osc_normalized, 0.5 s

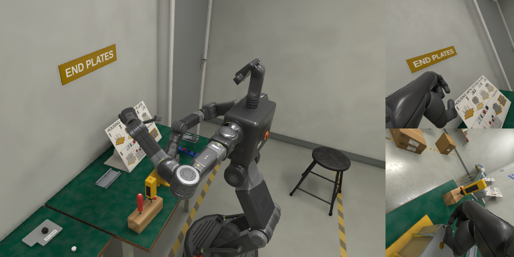R 329 204 130, 23 11 -97, -43 91 0, 0, tips 18 35 106, 19 54 108, 7 44 67, -10 41 60, -21 40 54. L 449 342 447, 44 -49 -75, -74 27 -61, 7, tips 18 -31 106, 18 -63 108, 6 -44 74, -10 -40 66, -21 -39 60. Base. Camera -351 1163 1138, 42 -73 -54, -85 -53 7

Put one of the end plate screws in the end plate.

[0.002, -0.001, -0.031, 0.000, 0.000, 0.000, 0.99, 0.000, 0.000, 0.000, 0.000, 0.000, 0.000, 0.000, 0.000, 0.000, 0.000, 0.000, 0.000, 0.000, 0.000, 0.000, 0.000, 0.000, 0.000, 0.000, 0.000, 0.000, 0.85, 0.000, 0.000, 0.000, 0.000, 0.000, 0.000, 0.000, 0.000, 0.000, 0.000, 0.000, 0.000, 0.000, 0.000, 0.000, 0.000, 0.000, 0.000]
